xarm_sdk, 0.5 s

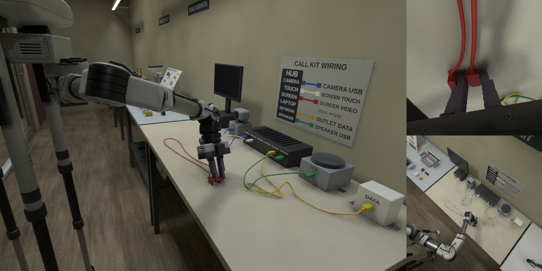R 719 -223 17, 11 -39 -91, 91 40 -6, 22. Base. Camera 488 -894 425, 23 91 -34, 97 -24 2
arm.set_servo_cartesian([719.5, -223.2, 16.6, -176.0, 23.7, 115.4])
arm.set_gripper_position(169)
base.move(0.0, 0.0, 0.0)

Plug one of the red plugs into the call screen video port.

arm.set_servo_cartesian([719.1, -223.7, 14.8, -180.2, 23.5, 113.8])
arm.set_gripper_position(0)
base.move(0.1, 0.0, 0.0)
